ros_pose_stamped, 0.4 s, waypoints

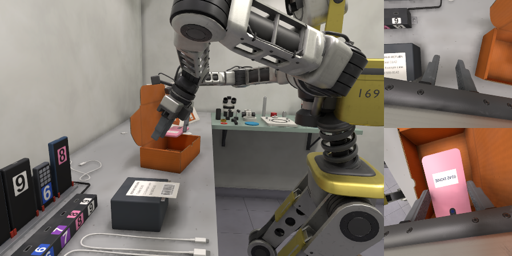R 508 -130 122, 2 37 -93, 100 -5 1, 70. L 461 141 168, 49 5 -87, -3 -100 -8, 32. Base. Camera 179 787 354, 27 -94 -23, -96 -28 2
right_pose: {position: {x: 0.5085, y: -0.1303, z: 0.1221}, orientation: {x: -0.710, y: -0.678, z: -0.139, w: 0.129}}
right_gripper: {position: 0.0704}
left_pose: {position: {x: 0.4608, y: 0.1415, z: 0.1684}, orientation: {x: -0.967, y: 0.027, z: -0.251, w: 0.035}}
left_gripper: {position: 0.0324}
base: {forward: 0.0000, left: 0.0000, turn_left: 0.000}

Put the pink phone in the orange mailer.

right_pose: {position: {x: 0.5093, y: -0.0935, z: 0.0577}, orientation: {x: -0.710, y: -0.677, z: -0.140, w: 0.131}}
right_gripper: {position: 0.0645}
left_pose: {position: {x: 0.4607, y: 0.1415, z: 0.1689}, orientation: {x: -0.967, y: 0.027, z: -0.252, w: 0.035}}
